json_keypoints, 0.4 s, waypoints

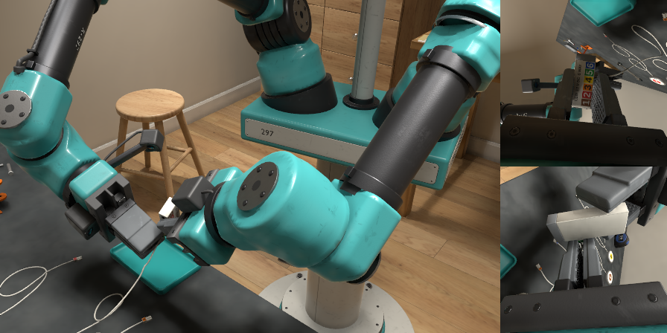R 733 -36 936, 14 93 -34, 36 27 89, 5. L 708 0 963, -22 -82 -53, 92 -1 -38, 24. Camera 1086 300 1330, -75 -41 -52, -48 88 0
{"right": {"points": [715.7, -148.1, 976.7, 728.6, -39.8, 925.2, 737.5, -33.2, 947.3]}, "left": {"points": [734.8, 98.4, 1026.4, 728.5, 0.0, 954.5, 687.6, 0.3, 971.4]}}

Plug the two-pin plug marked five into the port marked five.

{"right": {"points": [708.8, -147.6, 979.3, 723.0, -38.6, 930.2, 730.3, -33.3, 948.1]}, "left": {"points": [735.4, 98.6, 1026.3, 719.2, 0.4, 958.6, 700.6, 0.3, 966.1]}}
